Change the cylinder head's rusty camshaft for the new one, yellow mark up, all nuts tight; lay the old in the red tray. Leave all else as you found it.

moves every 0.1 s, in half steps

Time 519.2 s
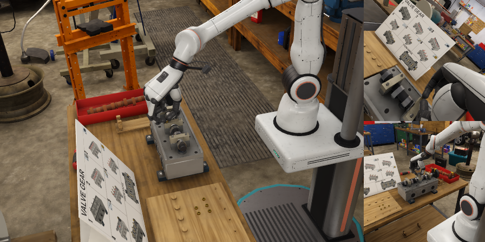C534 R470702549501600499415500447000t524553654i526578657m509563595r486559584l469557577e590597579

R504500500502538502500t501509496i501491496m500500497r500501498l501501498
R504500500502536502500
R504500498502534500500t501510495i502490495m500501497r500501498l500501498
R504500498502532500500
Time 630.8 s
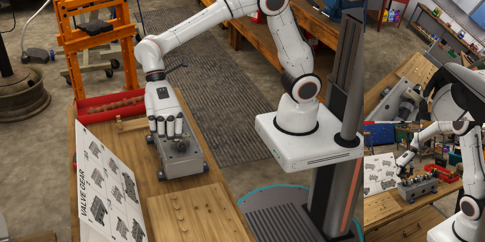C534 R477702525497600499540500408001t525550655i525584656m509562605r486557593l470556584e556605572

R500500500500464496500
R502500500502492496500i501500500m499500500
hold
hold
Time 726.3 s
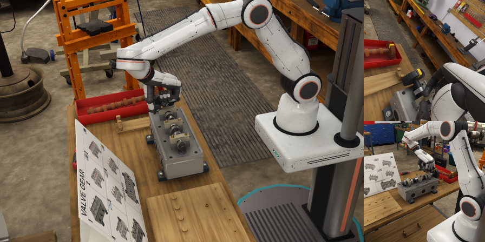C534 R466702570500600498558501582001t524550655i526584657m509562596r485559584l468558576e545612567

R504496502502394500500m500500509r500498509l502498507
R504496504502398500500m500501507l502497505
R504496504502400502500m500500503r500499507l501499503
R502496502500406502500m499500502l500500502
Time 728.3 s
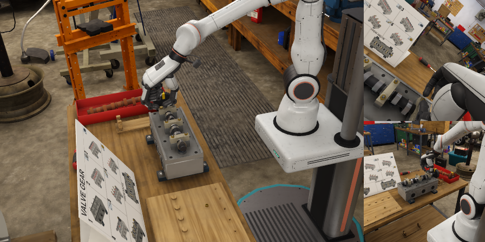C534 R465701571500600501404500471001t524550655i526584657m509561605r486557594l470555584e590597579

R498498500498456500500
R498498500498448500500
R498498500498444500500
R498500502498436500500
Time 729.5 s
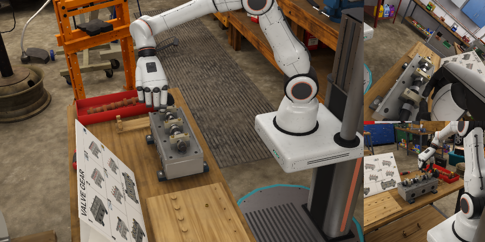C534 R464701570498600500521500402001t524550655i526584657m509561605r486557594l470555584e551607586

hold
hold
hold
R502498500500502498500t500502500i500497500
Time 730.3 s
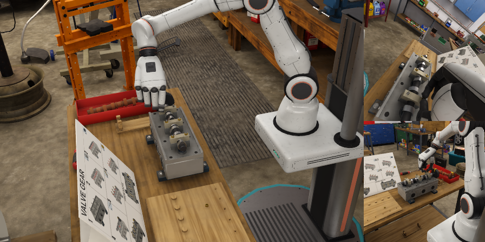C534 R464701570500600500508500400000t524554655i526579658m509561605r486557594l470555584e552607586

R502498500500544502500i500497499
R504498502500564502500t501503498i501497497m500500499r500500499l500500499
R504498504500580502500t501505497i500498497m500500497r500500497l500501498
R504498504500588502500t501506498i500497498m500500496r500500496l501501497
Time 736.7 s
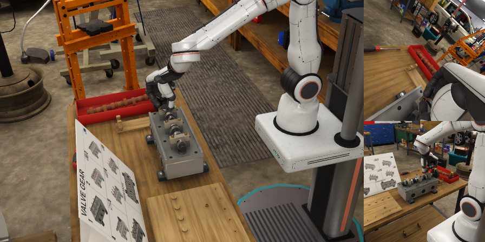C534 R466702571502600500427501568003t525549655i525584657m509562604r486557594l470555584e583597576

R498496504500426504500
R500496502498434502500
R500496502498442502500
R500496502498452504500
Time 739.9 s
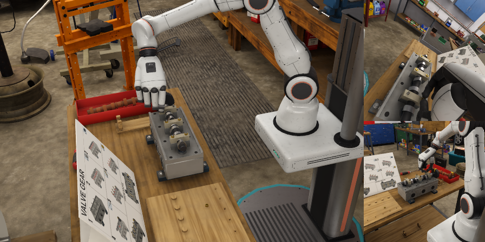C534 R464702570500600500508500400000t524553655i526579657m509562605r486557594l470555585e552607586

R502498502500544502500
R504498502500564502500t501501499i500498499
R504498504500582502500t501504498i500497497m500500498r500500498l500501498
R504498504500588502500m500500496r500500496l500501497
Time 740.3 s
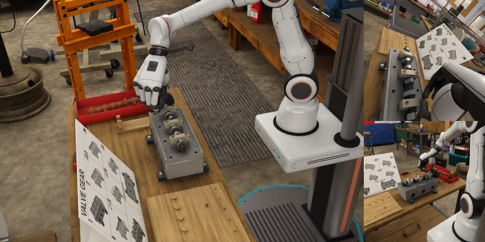C534 R464702570501600500458500409000t524553654i526578657m509562604r486557593l470556584e565602584

R504498504500586504500t501505498i501496498r500500496l500501497
R504498502502578504500i501495498m500500496r500501496l501501497
R504496502502570504500t501506498m500500496r500501497l501501497
R504498500502560504500i501494497m500500496r500501497l500501497
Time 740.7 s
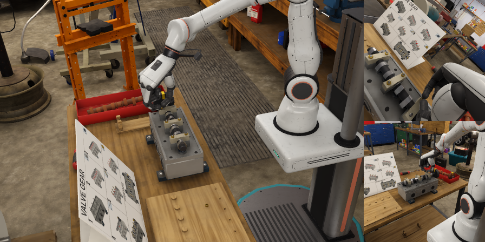C534 R465702571501600499415501447000t524553655i526578657m509562599r486558588l470557579e582598581

R504498500502552504500t501507497m500500496r500501497l500500497
R504498500502546502500i501493496m500501496r500501497l500500497
R504498500502540502500
R504498498502538502500t500508496i501491495m500501497r499501497l500501498
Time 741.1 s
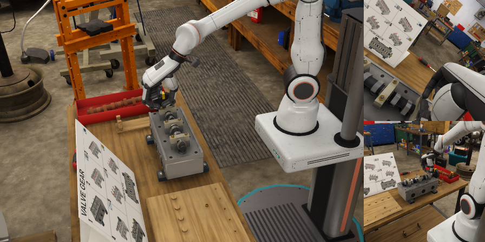C534 R465702571501600499402500479000t525553655i526578657m509563595r486559585l469557576e590597579

R504498498502536502500
R504500500502534500500t501509496i502490495m500500498r500501497l500501498
R504500500502534500500
R504498500502534500500t501510495i502489494m500500497r500501498l501501498
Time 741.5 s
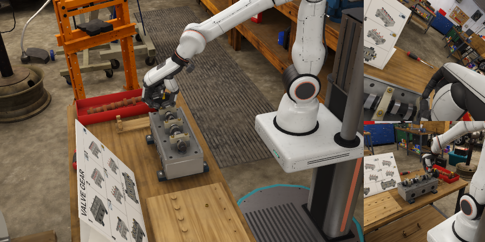C534 R465702572500600499400500506000t524554655i526578657m509563592r486560582l469558574e593597579

R502498500502536500500
R502498500502538500500t501510495m500501498r499501498
R502498498502544500500
R502498498502550500500
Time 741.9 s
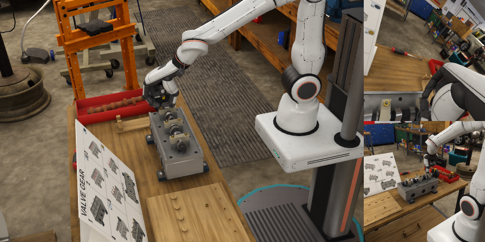C534 R466702572500600499407501536000t524554655i526578657m509564590r485561580l469559573e593597579

R504498498502556500500
R504500498502568500500
R504500496502578498500
R504500496502584498500
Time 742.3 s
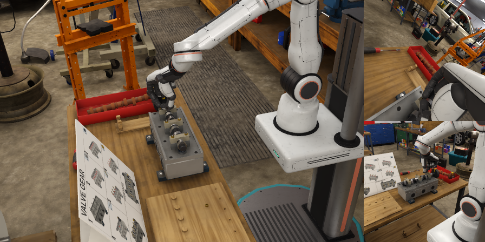C534 R466702571500600499439501579000t524554655i526578658m509564590r485561580l469559573e584597576

R504500494502586498500
R504502494502586498500
R502502494500588498500
R502502494500592498500
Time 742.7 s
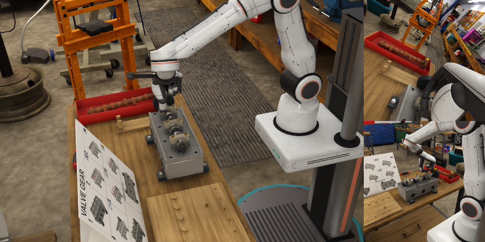C534 R467702571499600499501501600000t524554655i526578658m509564590r485561580l469559573e566601570

R500502494500596498500
R500502494500598498500
R500502496498600498500
R498500496498602498500
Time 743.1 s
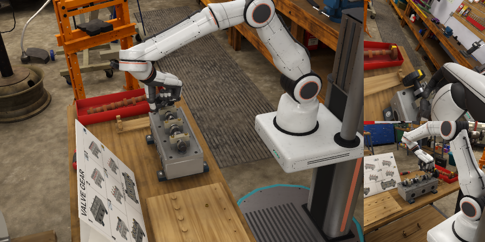C534 R467702570499600500569501572000t524554655i526578658m509564590r485561580l469559573e547611566

R498500496498602498500
R498500498498604498500
R498500498498602500500
R498500498498598500500
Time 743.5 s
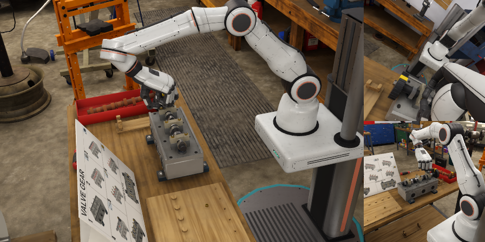C534 R466702569500600501600500502000t524554655i526578657m509564590r485561580l469559573e534619572

R498500500496592500500
R498500500496588502500
R500500502498584502500
R500500500498554502500
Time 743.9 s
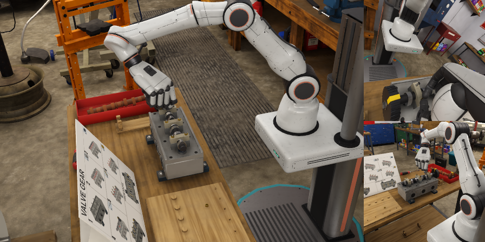C534 R465702569501600501581500442000t524554655i526578657m509564590r485561580l469559573e535618580

hold
R502500500
hold
Rt500508496i502491495m500500499l500500499
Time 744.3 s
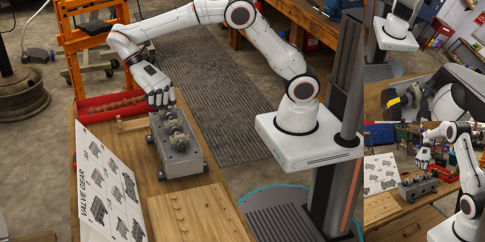C534 R465702569500600500580500440000t524554655i526578657m509564590r485561580l469559573e536617581

R502500500498492500500t500503498i501496498l500500499
R502500500498480500500t500499500i500501500m500500501l500500501
R502498500500454502500m500500501l501500501
R504498500502426502500t500498500i499502500
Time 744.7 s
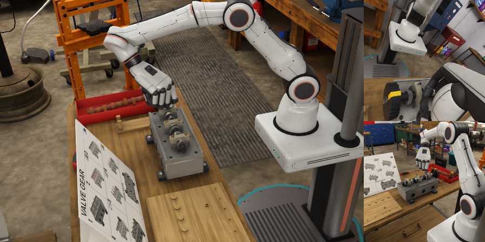C534 R465702569499600499589500454000t524553654i526579657m509564590r485561580l468559573e535618580

R504498498502412500500t500497500i499503500
R504498498502406498500t500496500i499504500
R506500500502400498500t500498500i499504500m500500503r500499502l500499502
R506500502504396498500m500499508r500500505l501496504
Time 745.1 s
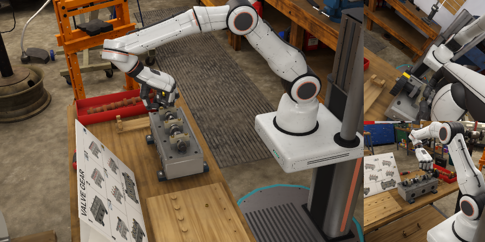C534 R466702569499600497595501532002t524550655i525583657m509564592r485560581l469559574e536618571

R504498502504394500500i500501499m500500508r500497508l501498504
R504498502504394500500m500499505r500499506l502497505
R504496502504394500500m500500503r500501505l501499507
R504496502502394500500m500500503r500500503
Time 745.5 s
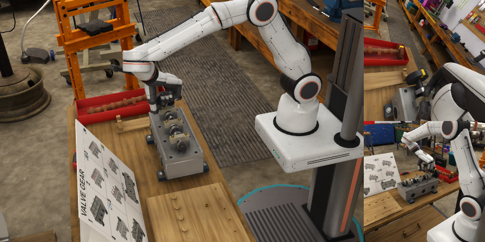C534 R467702570501600498543501590002t524550655i525584656m509563599r485560589l470555581e549609566

R504496504502398502500i500499500m500500503r500500503l500501504
R502496504502400502500m500500503
R502494504502404502500m499500503r500499502l501500501
R502494504500406502500m499500503l501500501
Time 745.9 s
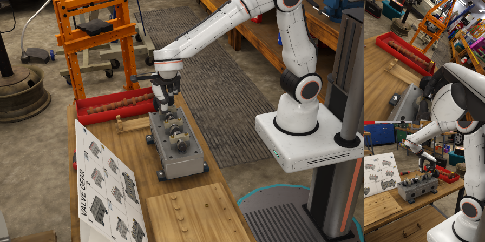C534 R467702570502600499470501595002t524550655i525584657m509562602r486559592l470555584e569601571

R502494504500410502500m500500503
R500494504500414504500r500499501
R498494504498418504500m500500502r500499501
R498496504498424502500
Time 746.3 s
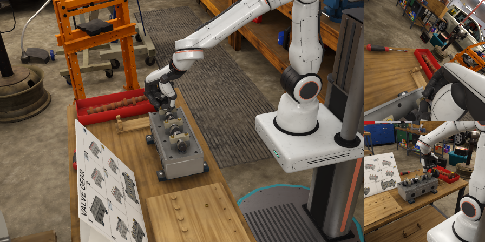C534 R466702571502600500419502559002t524550655i525584657m509562605r486557593l470556585e586597577

R500496504500432502500
R500496504500442504500
R500496504498452504500
R500498502498458502500
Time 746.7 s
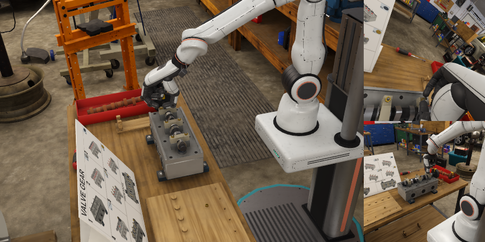C534 R466702571501600500402501520002t524550655i525584657m509562605r486557593l470556585e592597579

R500498502498462502500
R500498502498464502500
R500498502498464502500
R498498500498464502500
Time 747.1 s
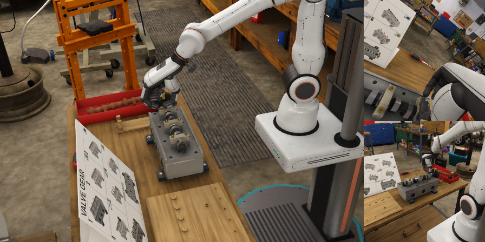C534 R465702571500600500400500493002t524550655i525584657m509562605r486557593l470556585e593597579

R498498500498464500500
R500498500500464500500
R500498502500460500500
R500498502498456500500
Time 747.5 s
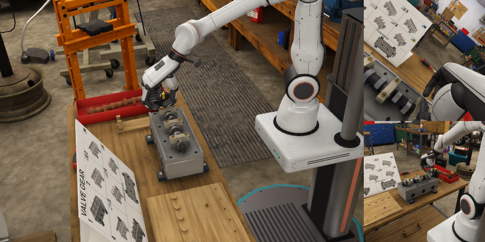C534 R465702571500600501407501464002t524550655i525584657m509562605r486557593l470556585e589597579

R500498500498450500500
R498498500498444500500
R498498500498438500500m499500500
R500500502498428500500i501500500
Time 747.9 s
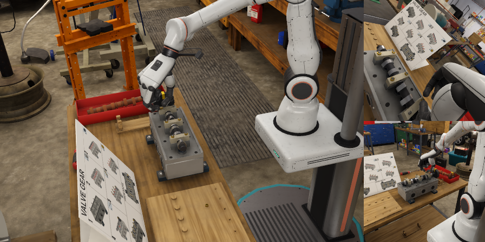C534 R465701571499600501431500428001t524550655i525584657m508562605r486557593l470556585e580598581

R500500500498420498500
R500502500498414496500
R500502498498408496500
R500502498498406496500
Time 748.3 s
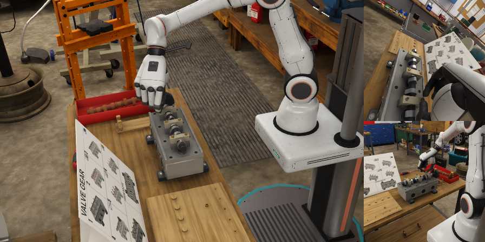C534 R464701570498600500491500400001t524550655i526584657m508562605r486557593l470556585e562603585

R502502498498418496500
R502502500500452496500i499500500m501500500
hold
hold
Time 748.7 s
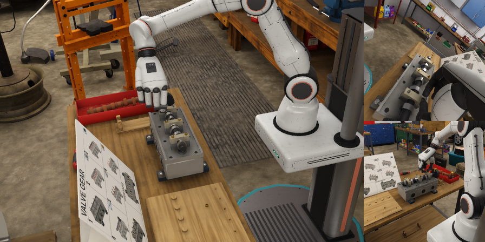C534 R465702570499600500521500402002t524550655i526584657m509562605r486557593l470556585e551608586

hold
R502500500500502498500t500504500i500496500
R502498500500506500500t500505500i500495500
R502498500500512500500i500495500
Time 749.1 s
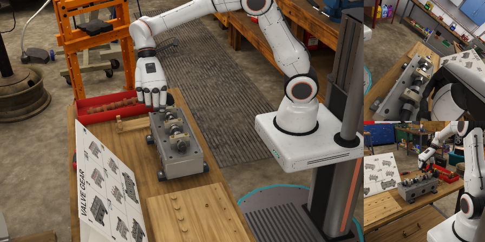C534 R464702570499600500517500402000t524553655i526581657m509562605r486557593l470556585e551608586

R502498500500520500500t500504500i501495500
R502498502500532500500t500498500i500495500
R502498502500546502500t500499500i500499500
R504500502500564502500t501503498i501497497m500500499r500500499l500500499
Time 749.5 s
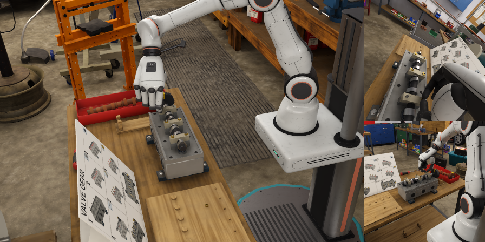C534 R464702570501600500488500401000t524552655i526578657m509562605r486557593l470556585e556605586

R504498504500580502500m500500497r500500497l500500497
R504498504500588502500t501505498i501496498m500500496r500500496l501500496
R504498502500588504500m500500496r500501496l501501497
R504496502502578504500m500500496r500501497l501501497
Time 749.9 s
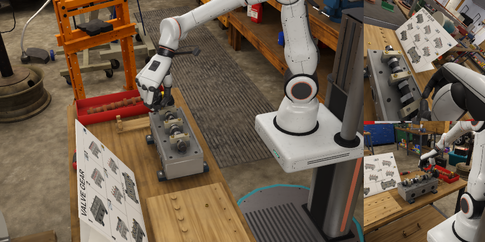C534 R464702571501600499431500428000t524553654i527578657m509562601r486558589l470556581e574599582

R504498500502568504500t501506498i500495498m500500496r500501497l500501497
R504498500502562504500
R504498500502554502500t501507497i501494497m500500497r500501497l500501498
R504498500502546502500
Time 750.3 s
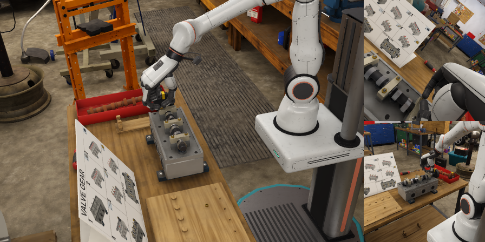C534 R465702571501600499406501465000t524553655i526578657m509562596r486558586l469557578e587597580

R504498498502540502500t501508496i501492496m500501497r500501497l500501498
R504500498502538502500
R504500498502536502500t502509496i502491496m500501497r500501497l500500497
R504500498502534500500
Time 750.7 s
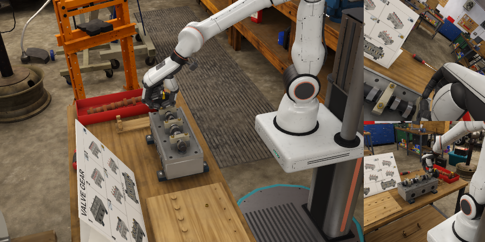C534 R465702571500600499400500493000t524554655i526578657m509563593r486559583l469558575e592597579

R504500498502534500500t502510495i502490495m500500497r499501497l501501498
R504500498502534500500
R502500498502536500500t502511495i502489494m500501497r499501498l500501498
R502498498502540500500
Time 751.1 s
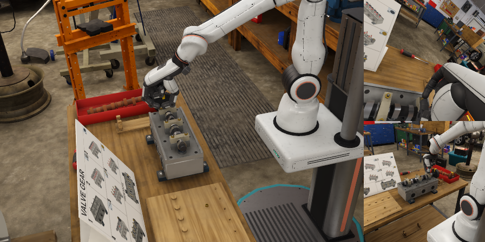C534 R466702572500600499402501520000t524554655i526578657m509564590r485560581l469559573e593597579

R502498498502546500500
R502500498502550500500
R502500496502558500500
R504500496502568500500
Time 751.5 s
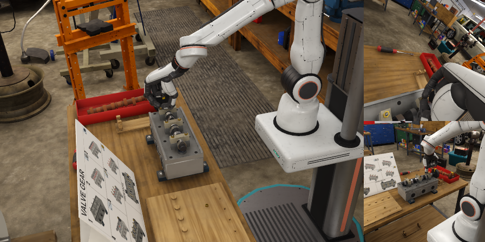C534 R466702572500600499419501558000t524554655i527578657m509564589r485560580l468559572e590597578

R504500494502578498500
R502500494502582498500
R502502494502584498500
R502502494502586498500
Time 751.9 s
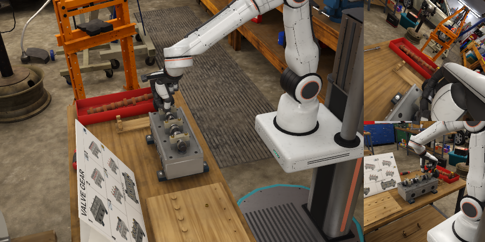C534 R467702571499600499468500595000t525554655i527579658m509564589r485560580l468559572e576599573

R502502494500590498500
R500502494500594498500
R500502494500596496500
R498502494500598496500
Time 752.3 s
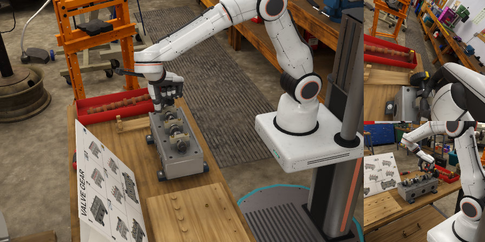C534 R467702570499600500539500592000t525554655i527579658m509564589r485560580l468559572e556606567

R498502496498600498500
R498502496498604498500
R498502498498604498500
R498500498498602500500
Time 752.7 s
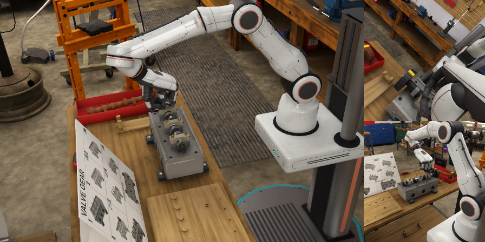C534 R466702569500600500592500538000t525555655i527579658m509564589r485560580l468559572e539616568

R498500500498602500500
R498500500498596500500
R498500500498592500500
R500500502496590502500
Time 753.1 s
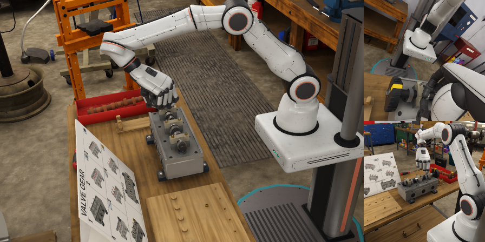C534 R465702569500600501594500467000t525554655i527578657m509564589r485560580l468559572e533620576

R500502502496582502500
R500500502496550502500
R502500502498516502500
R502500500498502502500
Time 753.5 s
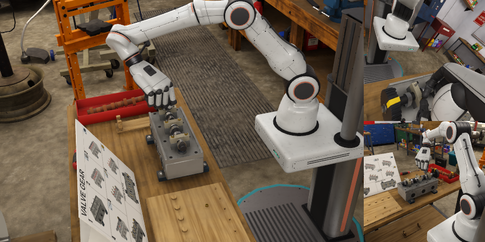C534 R465702569500600500580500440000t525554655i527578657m509564589r485560580l468559572e536618581

hold
Rt501508496i501492496r500501499
R502500500500490502500t500503499i500497499
R502500500500478500500t500499500i500501500r500499500
